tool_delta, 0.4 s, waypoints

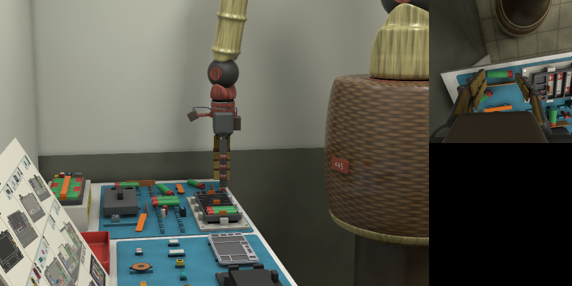R 22 402 1660, 0 100 0, 4 0 -100, 70. Base. Camera 1270, 0 18 98, 100 0 0

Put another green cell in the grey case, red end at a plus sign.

R500499514 B500500501
